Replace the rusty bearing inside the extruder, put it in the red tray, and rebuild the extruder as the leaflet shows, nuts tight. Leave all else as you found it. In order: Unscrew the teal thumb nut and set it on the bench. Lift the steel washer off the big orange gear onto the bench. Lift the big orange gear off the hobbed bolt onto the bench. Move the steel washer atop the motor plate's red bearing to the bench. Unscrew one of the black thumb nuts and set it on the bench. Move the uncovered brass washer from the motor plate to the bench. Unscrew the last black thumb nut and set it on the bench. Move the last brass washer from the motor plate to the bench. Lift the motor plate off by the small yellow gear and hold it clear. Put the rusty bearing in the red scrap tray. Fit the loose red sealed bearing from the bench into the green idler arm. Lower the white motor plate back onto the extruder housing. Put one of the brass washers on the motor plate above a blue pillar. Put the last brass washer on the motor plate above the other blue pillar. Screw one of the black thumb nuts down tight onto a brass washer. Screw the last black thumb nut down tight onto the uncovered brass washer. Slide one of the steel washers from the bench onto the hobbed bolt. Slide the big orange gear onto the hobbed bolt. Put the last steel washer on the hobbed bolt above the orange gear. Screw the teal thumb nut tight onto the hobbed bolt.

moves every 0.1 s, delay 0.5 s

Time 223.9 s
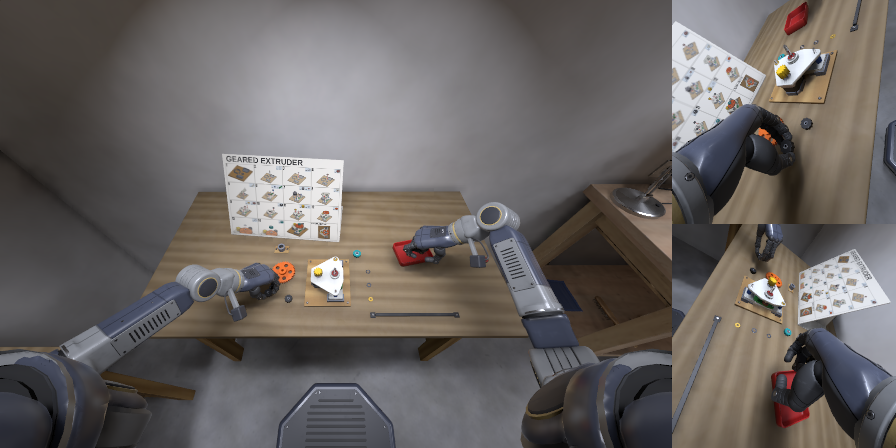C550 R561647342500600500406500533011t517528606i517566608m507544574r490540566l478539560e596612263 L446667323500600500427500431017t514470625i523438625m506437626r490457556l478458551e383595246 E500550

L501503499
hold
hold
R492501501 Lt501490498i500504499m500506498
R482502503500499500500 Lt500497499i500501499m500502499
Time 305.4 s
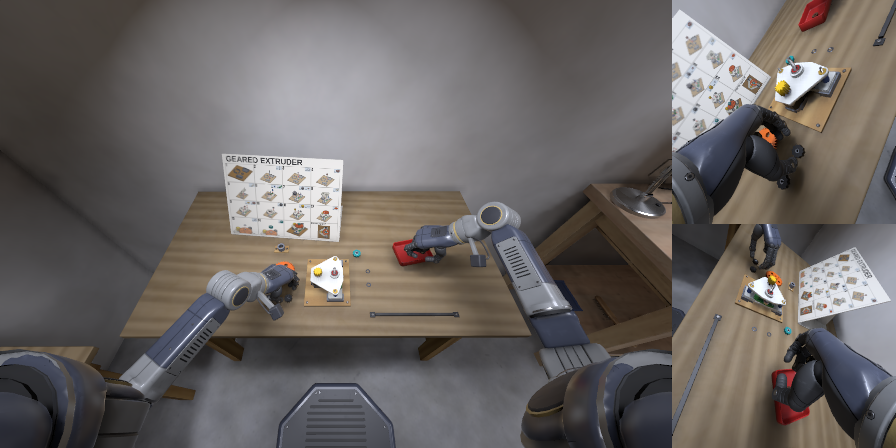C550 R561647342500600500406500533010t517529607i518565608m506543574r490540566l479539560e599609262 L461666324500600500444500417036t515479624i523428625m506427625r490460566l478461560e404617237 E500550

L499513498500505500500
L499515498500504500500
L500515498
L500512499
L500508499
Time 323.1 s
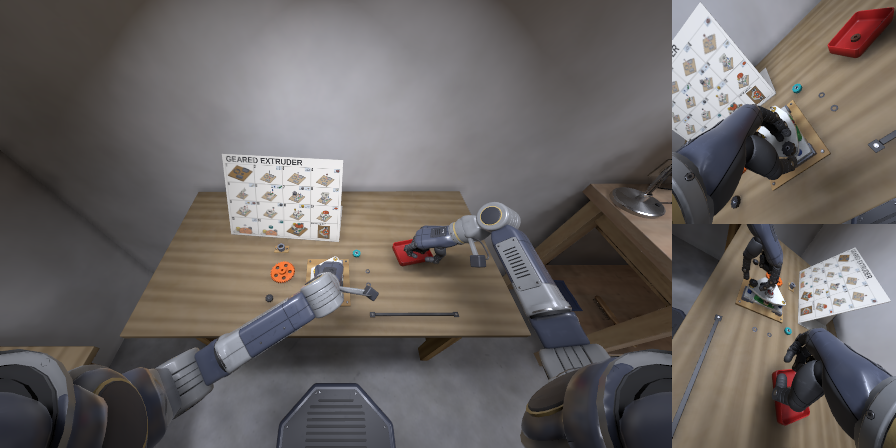C550 R561647342500600500406500533010t517529607i518565608m506543574r490540566l479539560e599609263 L498660325501600500501500400032t515477624i524430625m506430626r490460566l479461559e429625262 E500550

hold
L499500499t500497500i500502500m500503500
Lt500495500i500505500m500506500
L499500499500501500500t500495500
L499499499500502500500t500495500i499505500m500506500
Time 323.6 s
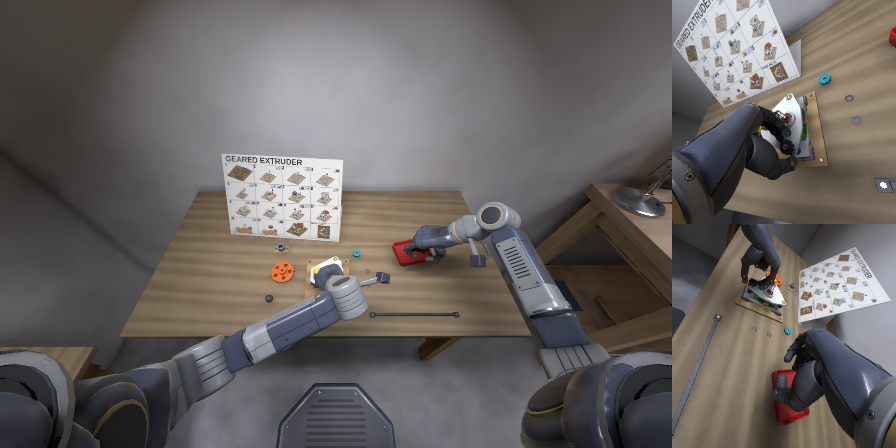C550 R561647342500600500406500533010t517529607i518565608m506543574r490540566l479539560e599609262 L498661325500600500536500407032t515477624i524430625m506430626r490460566l479461559e436624268 E500550

L499499499500502500500t500496500i499505500m500506500
L499500499500503500500t500501500i500505500m500506500
L499499499500504500500t500498500i500501500m500502499
L499499499500508500500t500493498i500501499m500503498r500500499
L499499499500523499500t501487497i499503499m500504498r500500497l500500498
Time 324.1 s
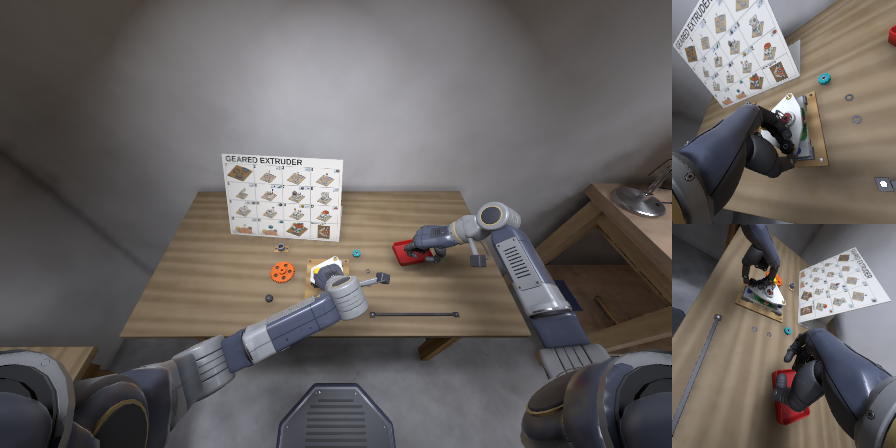C550 R561647342500600500406500533010t517529607i518565608m506543574r490540566l479539560e599609262 L498661325500600500535500406023t515472624i524434625m506435626r490460566l479461559e436625267 E500550

L499499499500538499500t501486496i499505498m500506497e475501477
L499498500500547500500r500500497l500500497e465493491
L499498501500551500500t499488496m500507497r500500497e456482511
L499499500500550499500t499488497r500500497l501499498
L499500499500549499500r500500497l501499498
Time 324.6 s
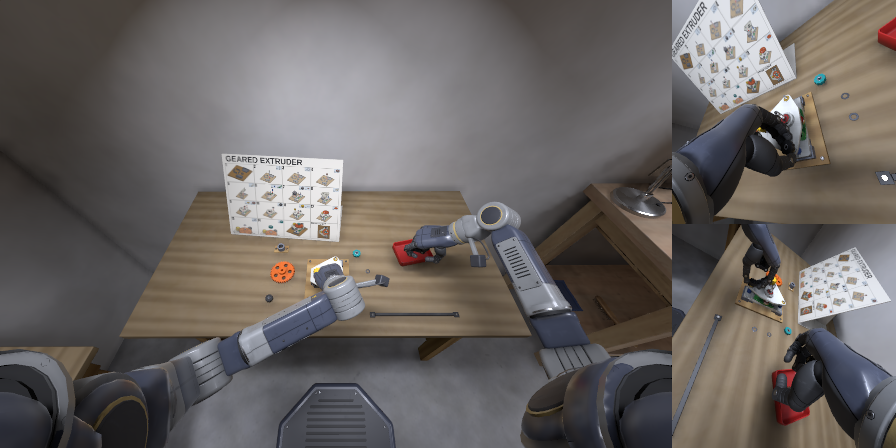C550 R561647342500600500406500533010t517529607i518565608m506543574r490540566l479539560e599609262 L498661325499600500527500404019t515472625i524438625m506439626r490460566l479461559e434625266 E500550

L500499498500547500500
L501498498500544500500r500500497l500500498
L501498499499542500500
L500498499499541499500r500499498l500500498
L500498499500541499500
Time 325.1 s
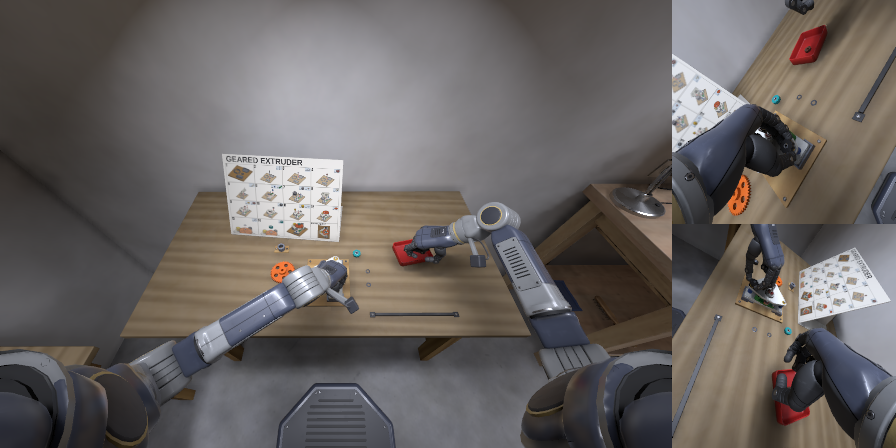C550 R561647342500600500406500533010t517529607i518565608m506543574r490540566l479539560e599609262 L498661325500600500444500417017t516470624i524438625m507439625r490460561l479460556e415619265 E500550

L500498499500544499500
L501498499500549499500r499499499l500499499
L501499498500552499500
L500499498500553499500e545486531
L499500499500553500500t499488497r500498499
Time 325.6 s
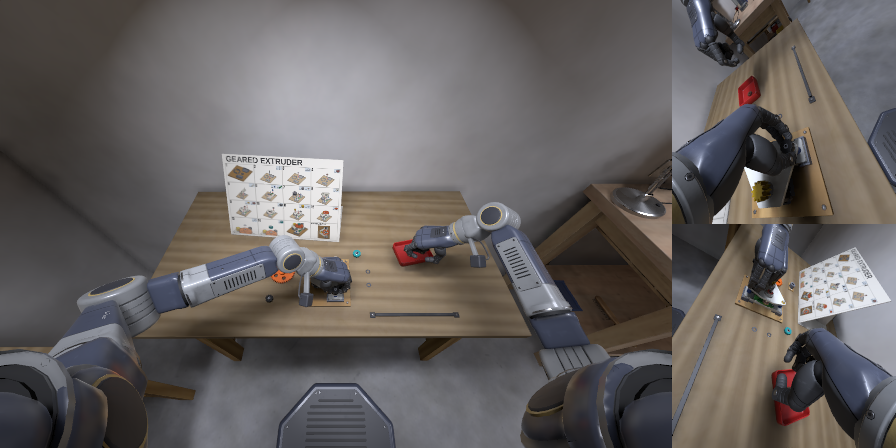C550 R561647342500600500406500533010t517529607i518565608m506543574r490540566l479539560e599609262 L498662324499600500401499485017t516470625i524438625m507438626r491460558l479460553e405597287 E500550

L499500499500552500500
L499500499500540500500e542487515
L499499499500520500500
hold
hold
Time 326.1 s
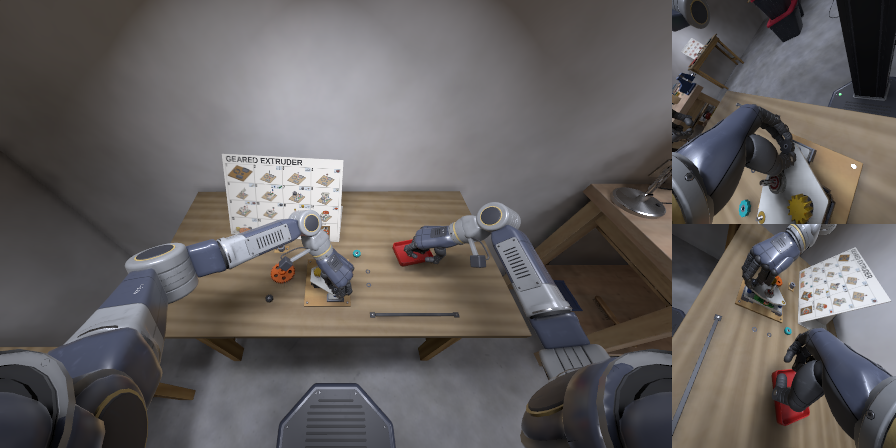C550 R561647342500600500406500533010t517529607i518565608m506543574r490540566l479539560e599609262 L498661324500600500429500570017t516470625i524438625m507439626r490459557l478459551e422592302 E500550

hold
hold
L499500499500499500500t499490497i500504499m499506498
L499500499500498500500t499496499i500502500m500502499
L499499499500495500500t500501500i500499500m500499500
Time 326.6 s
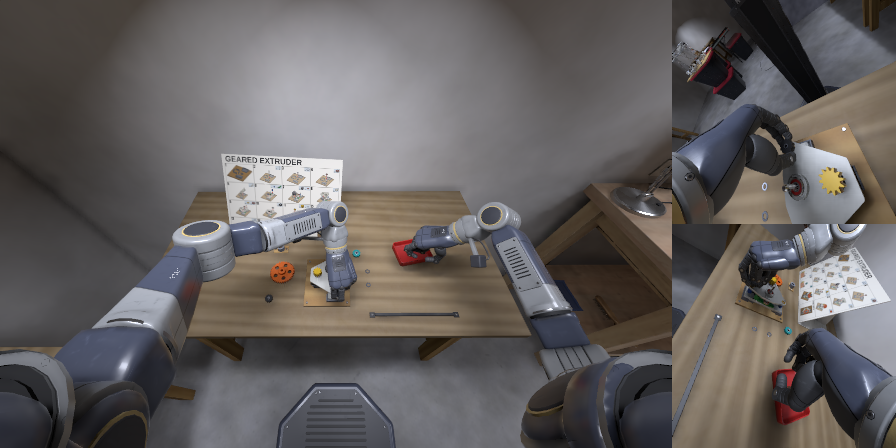C550 R561647342500600500406500533010t517529607i518565608m506543574r490540566l479539560e599609262 L498661324500600500479500598017t516470625i524438625m507438626r490457556l478458551e438587309 E500550

L499499498500491500500t500502500i499498500m500498500
L499498498501474500500t500503500i500497500m500497500
L499496499501457500500t500504500i500496500m500496500e457511484
L498496499500450500500t500505500i500495500m500494500r500501504l500500502e452512478
L499498498500449500500t500503500l500501503e455513474
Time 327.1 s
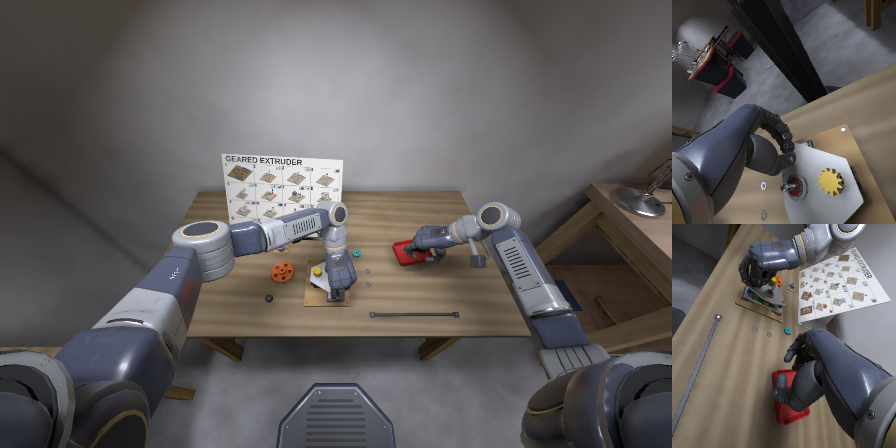C550 R561647342500600500406500533010t517529607i518565608m506543574r490540566l479539560e599609262 L498662324500600500477500597018t516470625i524437625m506438626r490457556l478458551e438587309 E500550

L500499498500450500500r500503504l501502506
L501498499500451500500r500501505e467508473
L501499500500453500500r500501505l500500503e476512472
L501499500500457499500r500500504l500500502e485519471
L500499500500458499500
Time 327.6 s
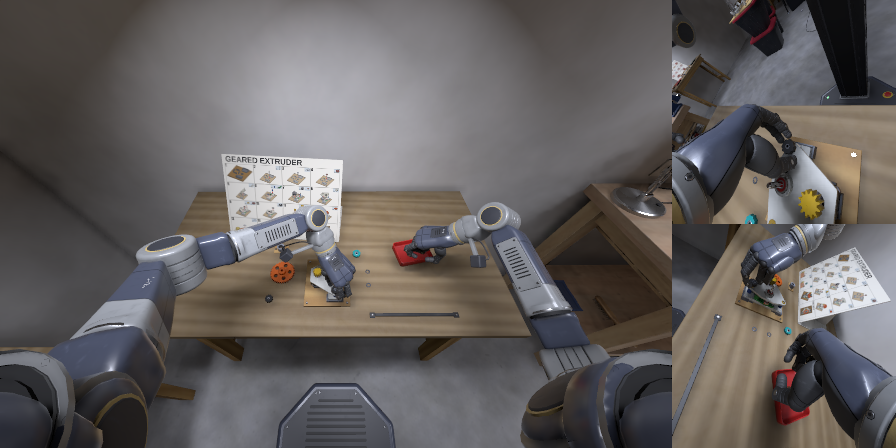C550 R561647342500600500406500533010t517529607i518565608m506543574r490540566l479539560e599609262 L498661324499600500427499569028t515476625i524433625m506433626r490458557l478458552e421591302 E500550

L499499500500458500500e501527470
L499500500500457501500r500500501l500501501
L499500501501454501500
L498500500501451501500l500500501
L497501499500449501500
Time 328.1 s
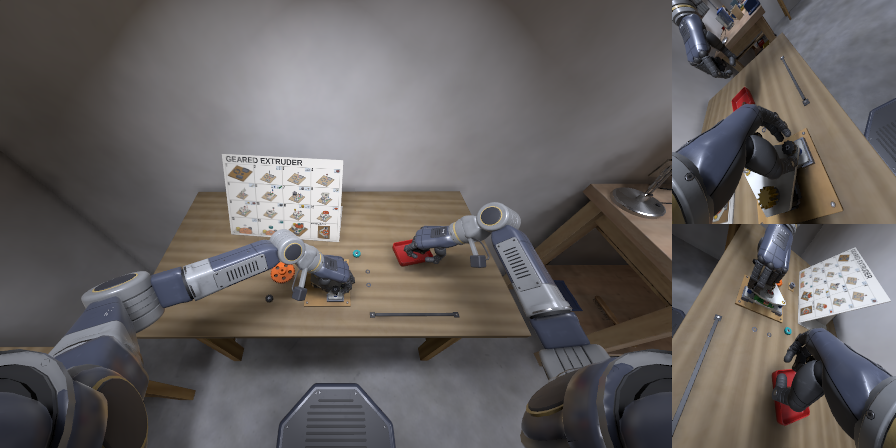C550 R561647342500600500406500533010t517529607i518565608m506543574r490540566l479539560e599609262 L498660325500600500401500485032t515477625i524430625m506430626r490460565l479460558e405599286 E500550

L498502498500449501500e549526477
L498504497500451501500
L497506498500454502500e533503516
L498505498500466502500
L499501499500484501500
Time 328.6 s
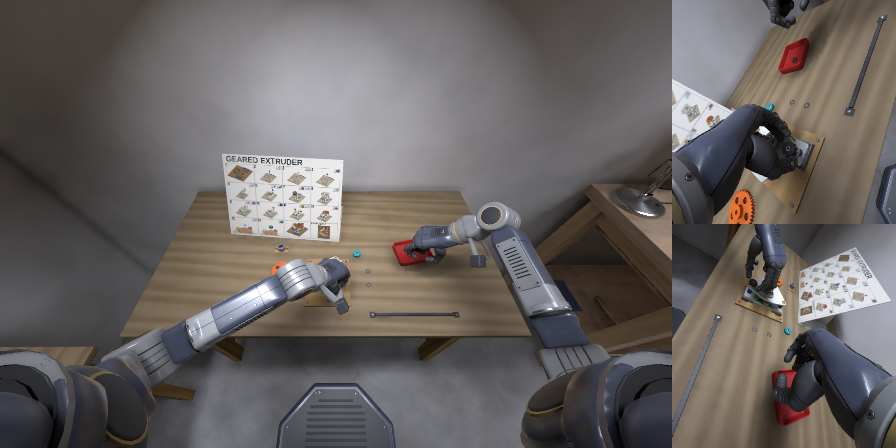C550 R561647342500600500406500533010t517529607i518565608m506543574r490540566l479539560e599609262 L498660325501600500446500416032t515477625i524430625m506430626r490460566l478461559e415618266 E500550

hold
L499500498500500500500
hold
Lt500494499i500504500m500506499
L499500500500501500500
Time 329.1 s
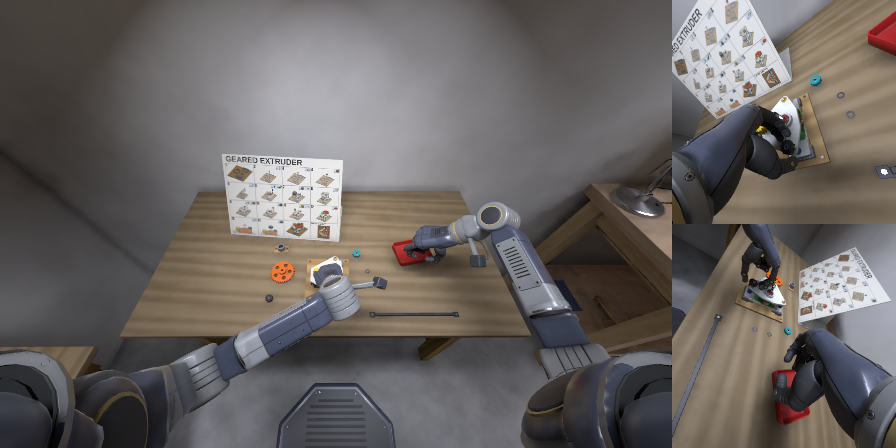C550 R561647342500600500406500533010t517529607i518565608m506543574r490540566l479539560e599609262 L497661325500600500527500404032t515477625i524430625m506430626r490460566l478461560e435625265 E500550

Lt500495500i500504500m500506500
L499500499500501500500t500497500i500505500m500505500
L499500498500502500500t500502500m500505500
L499499498500502500500i500505500m500501500
L499499499500503500500t500498500i500501500m500501500
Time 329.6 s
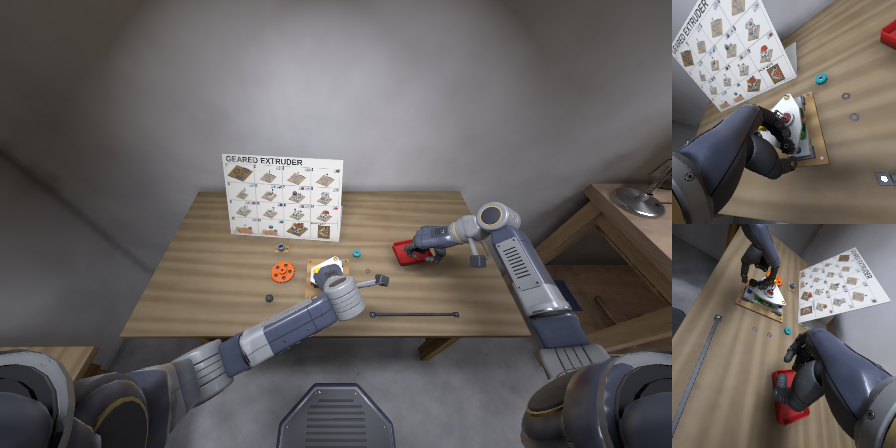C550 R561647342500600500406500533010t517529607i518565608m506543574r490540566l479539560e599609262 L498662325500600500531500405030t515476625i524431625m506431626r490460566l478461560e436625266 E500550

L500499499500506500500t500492499i499502499m500503499r500500499l500500499
L500499498500516500500t501488498i499504499m500505498r500500497l501500497
L499499499500531500500t500492498i499503499m500504498e481502480
L499498500500542499500t500492498i500505499m500505498r500500497l501499497e471497486
L499498501500547499500t500492498r500500497
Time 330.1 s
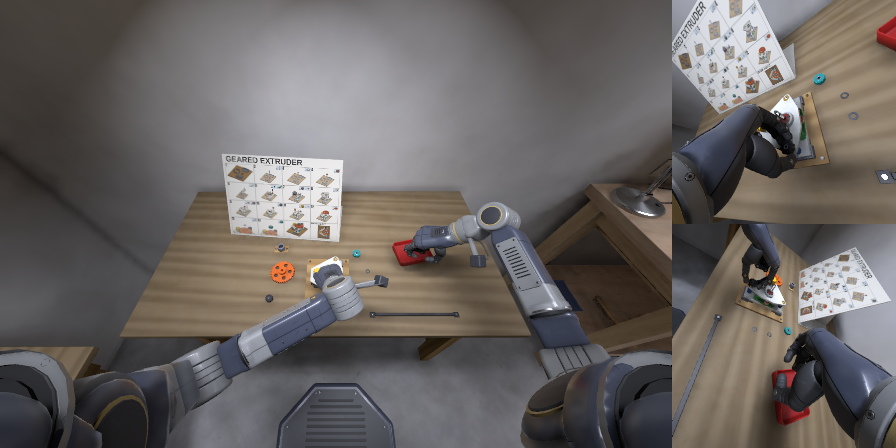C550 R561647342500600500406500533010t517529607i518565608m506543574r490540566l479539560e599609262 L498662325500600500528500404021t515474624i524438626m506438626r490460566l478461560e435625265 E500550

L499499500500549500500t500490498i499506498m500506498r500500497l500500498e454477523
L499499499500549500500t500489497r500500497l500500498
L499500499500548500500t500488497r500500497l500500498
L500499498500546499500m499506497l500499498
L500498498499543499500r500499498l500499498
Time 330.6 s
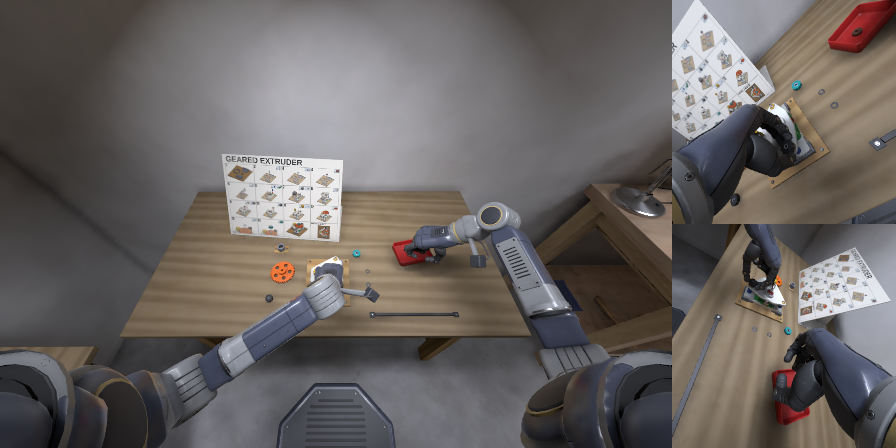C550 R561647342500600500406500533010t517529607i518565608m506543574r490540566l479539560e599609262 L498661325500600499484499401018t516471624i523438625m506439625r490460563l479461557e427625259 E500550

L500498499499542500500l500499498
L501498499500543500500
L501498499500545499500r499499499l500499499
L500498499500548499500
L500498499500550499500
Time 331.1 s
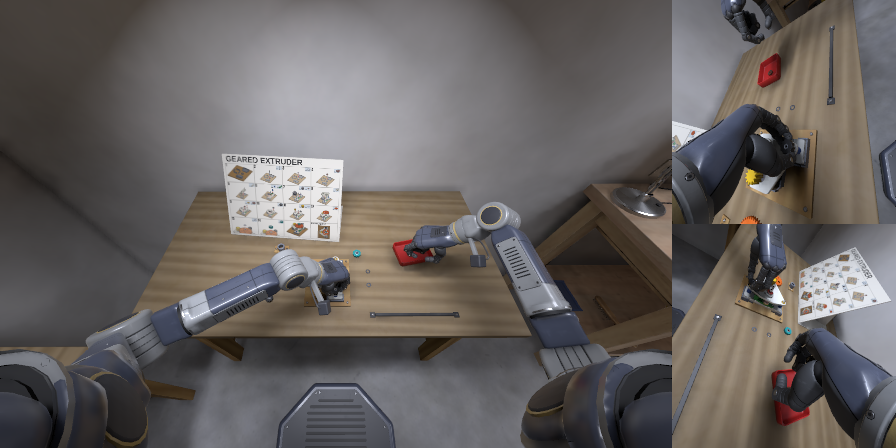C550 R561647342500600500406500533010t517529607i518565608m506543574r490540566l479539560e599609262 L498661324499600500412499452017t516471624i523438625m506439626r490460559l479460553e406607277 E500550

L500499499500552499500t499492498i500505499m500505499r500499499
L500500499500552499500t499493498i500504499m500504499e548483530
L499500499500551500500t499492498i499505499m500505498r500499499
L499500499500545500500t499490497i499505498
L499499499500526500500t499489497i499506498m500506497
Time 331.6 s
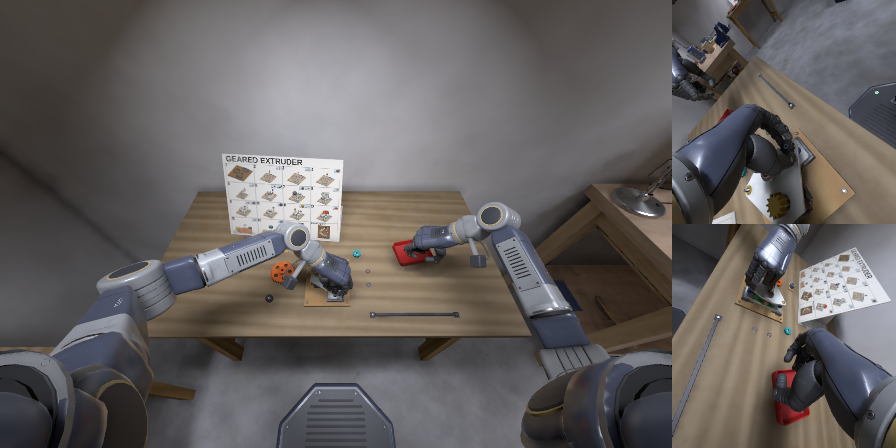C550 R561647342500600500406500533010t517529607i518565608m506543574r490540566l479539560e599609262 L498661324499600500406499533017t516471624i523438625m506439625r490459557l478458551e412596294 E500550

hold
L498500499t499491498i499504499m500504498
Lt499492498
hold
Li500504499
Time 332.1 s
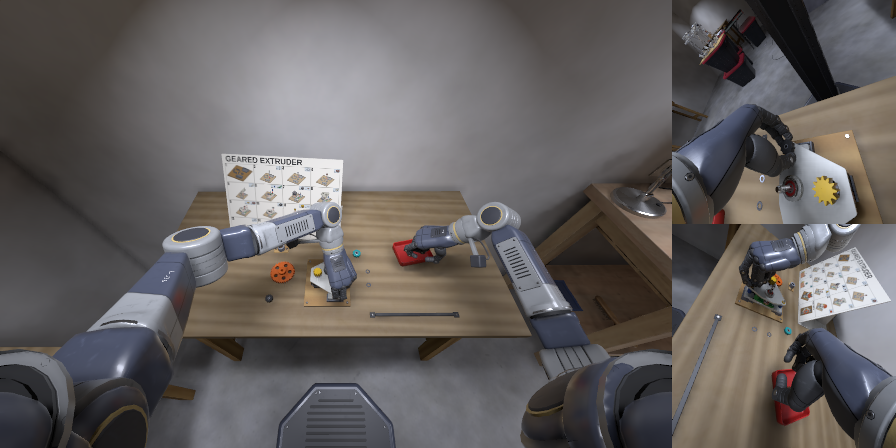C550 R561647342500600500406500533010t517529607i518565608m506543574r490540566l479539560e599609262 L498662324500600499471501596017t515471624i524438625m506439625r490457556l478458551e436588307 E500550

Lt499496499i500502499m500502499
L499499499500499500500t500501500i499500500m500499500
L499499499500496500500t500502500i500498500m500498500
L499499499500494500500t500503500i500497500m500497500
L499498499500482500500t500504500i500496500m500496500e482502495
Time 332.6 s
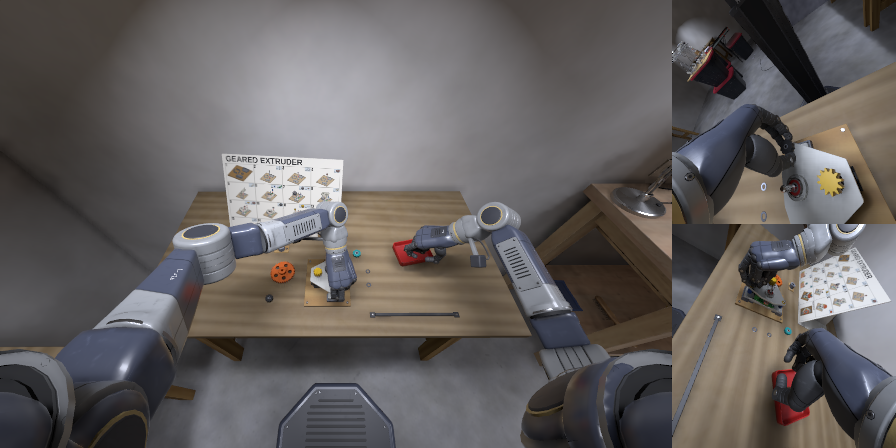C550 R561647342500600500406500533010t517529607i518565608m506543574r490540566l479539560e599609262 L498662324500600500478500598017t515471624i523438625m506439625r490457556l478458551e438588308 E500550

L499497498501463500500t500504500i500494500m500493500r500501502l500501502
L499497498501452500500t500502500m500495500r500501504e452513479
L499497499500449499500r500503505l501502505
L499498499500448500500r500501506l500501503e458513471
L500499499500448500500
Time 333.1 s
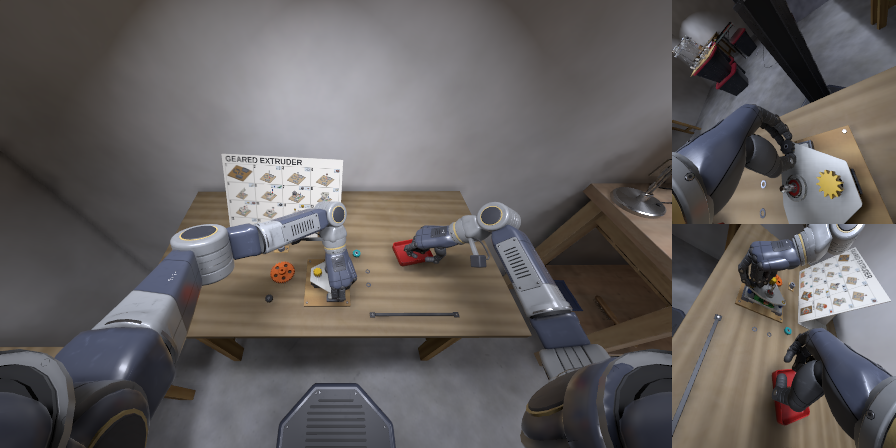C550 R561647342500600500406500533010t517529607i518565608m506543574r490540566l479539560e599609262 L498661324500600500473500596022t515473624i524436625m506437625r490457556l478458551e437588308 E500550

L501499499500452500500r500499503l501501503e471507475
L501499499500457500500r500500502
L501499499500459500500r500500502l501501503
L500499500500459499500
L499499501500459499500
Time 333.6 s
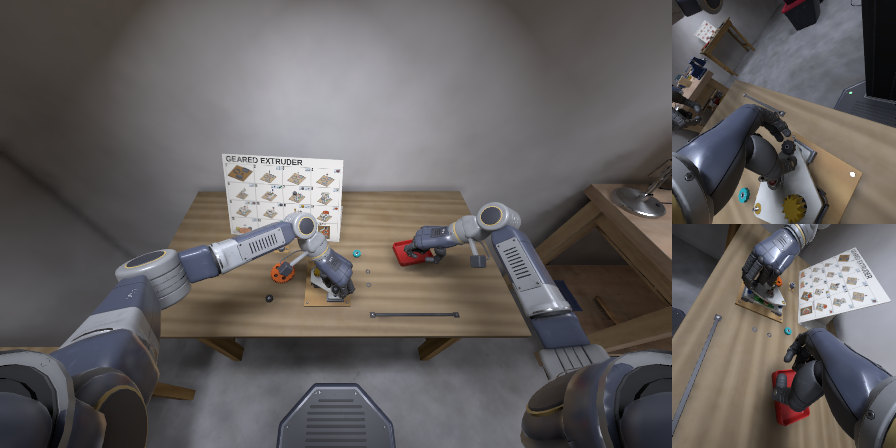C550 R561647342500600500406500533010t517529607i518565608m506543574r490540566l479539560e599609262 L498661324499600500410499543031t515477624i524430625m506430625r490460562l478460555e414595296 E500550

L499500500500457500500
L498500500500453501500
L498500500501450501500
L498501499501449501500
L498503497500449501500e548522486
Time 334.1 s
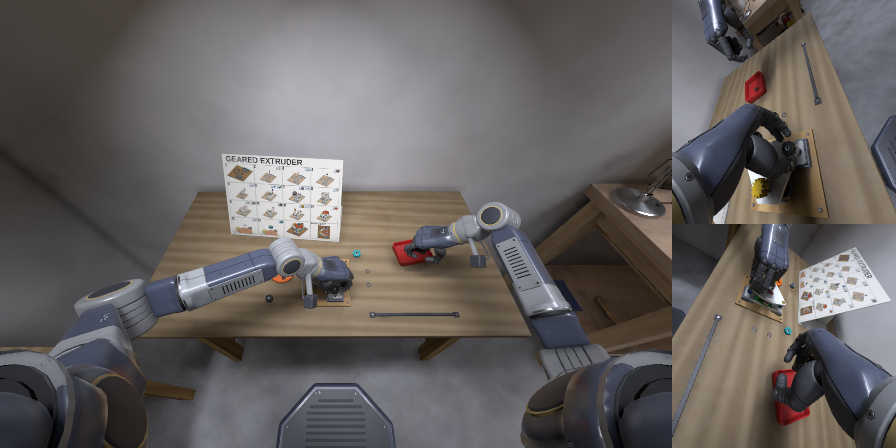C550 R561647342500600500406500533010t517529607i518565608m506543574r490540566l479539560e599609262 L498660324500600500408500461032t515477624i524430625m506430625r490460566l479461559e404601283 E500550

L497505497499452502500e538508509
L498505499500458502500e531500521
L499503499500475501500
hold
hold
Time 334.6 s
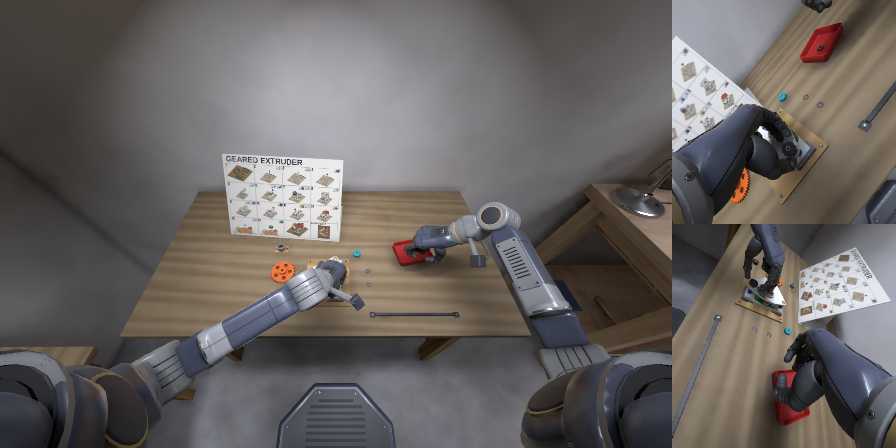C550 R561647342500600500406500533010t517529607i518565608m506543574r490540566l479539560e599609262 L498660325501600500472501404032t515477624i524430625m506430625r490459566l479461559e422623262 E500550

hold
hold
Lt500499500i500501500m500501500
L499500500t500495500i500505500m500505500
Lt500495500
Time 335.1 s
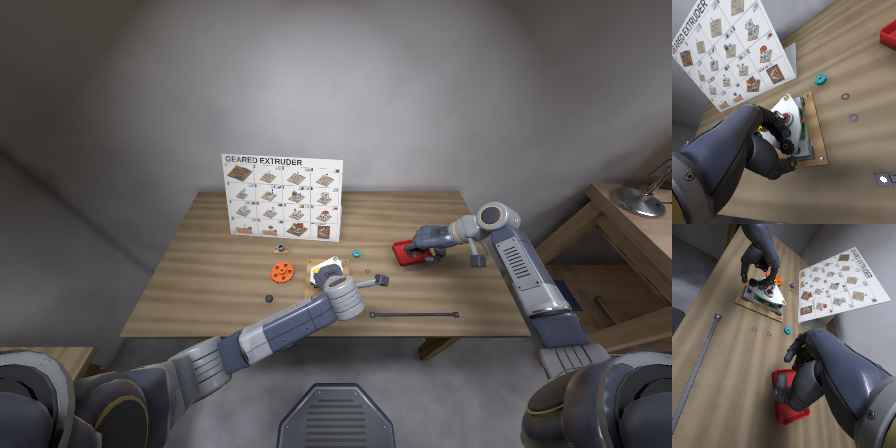C550 R561647342500600500406500533010t517529607i518565608m506543574r490540566l479539560e599609262 L498662324500600500531500405032t515477624i524430625m506430625r490459566l479461559e434624267 E500550

L499500499500501500500t500495500i500505500m500505500
L499500499500502500500t500496500i500505500m500505500
L499499499500502500500t500501500i500505500m500505500
L499499499500502500500t500501500i500503500m501506500
L499499499500504500500t500495499m500502499
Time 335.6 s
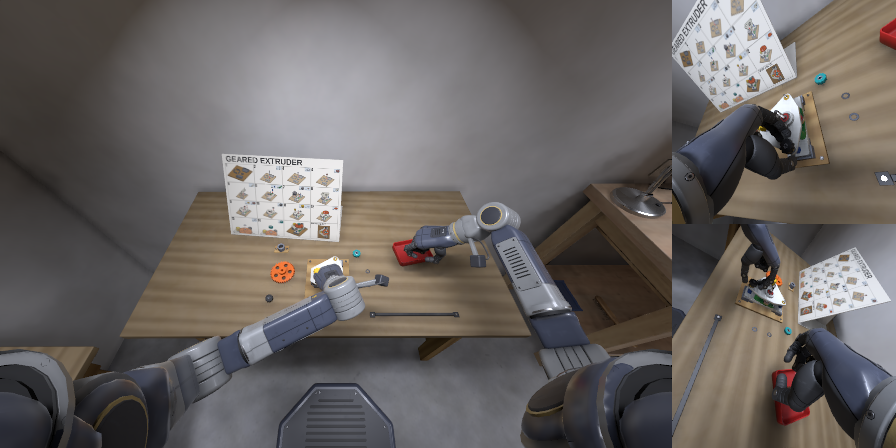C550 R561647342500600500406500533010t517529607i518565608m506543574r490540566l479539560e599609262 L498662325500600500530500405028t515475624i524432625m506432626r490459566l479461559e435624267 E500550

L499499499500509500500t501488497i499502499m500501498r500500498l500499498
L499499499500524499500m500501498r500500497l501500497e483501486
L499498499500539499500i499504498m500504498r500500497l501500497e470497486
L499498500501547499500t500490498i499506499r500500497l501500498e460488500
L499499500501550500500i499507498m500506498r500500497l500500498
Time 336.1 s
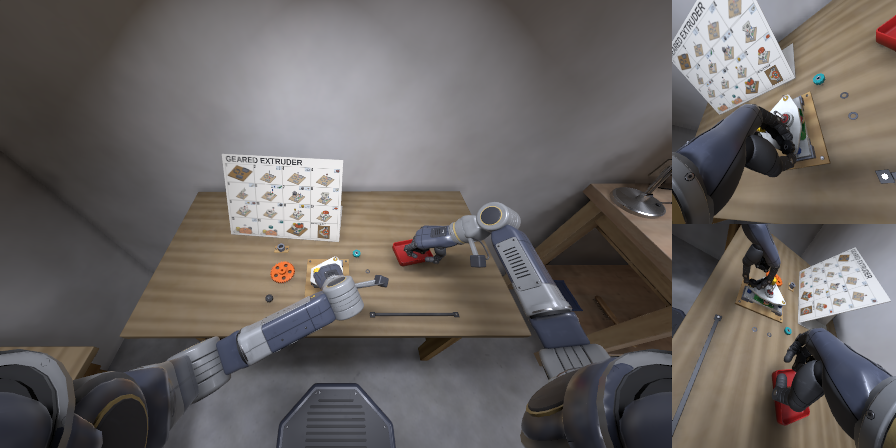C550 R561647342500600500406500533010t517529607i518565608m506543574r490540566l479539560e599609262 L498662325500600500527500404020t515473625i524438626m506439626r490459566l479461559e434624267 E500550

L499499500500550500500t500488497r500500497l500500498
L500499499499548500500r500500497l500500498
L500499498499545499500r500499497l500499498
L501498499500542499500l500499498
L501498499500540499500
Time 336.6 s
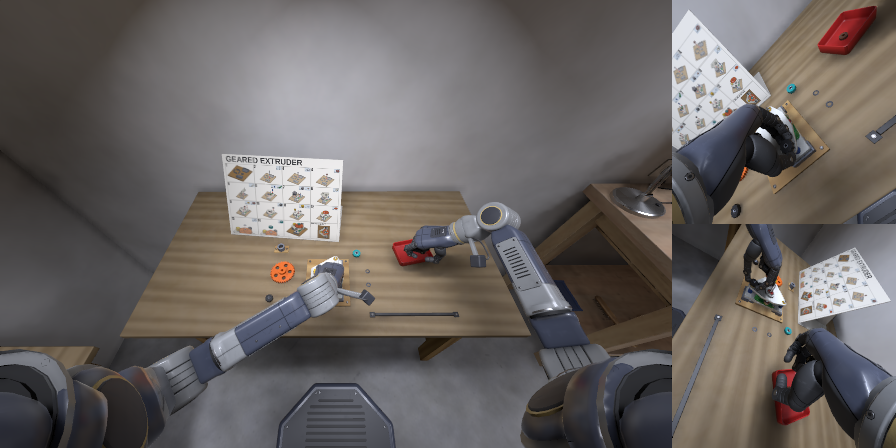C550 R561647342500600500406500533010t517529607i518565608m506543574r490540566l479539560e599609263 L498661325500600500474500403017t516470624i524437626m506438625r490460563l479461556e422623263 E500550

L501498499500539500500r500499498l500499499
L501498500500538500500
L501498499500540499500
L500498498500546499500t499488497r499499499l500499499
L500499498500550499500e538492527
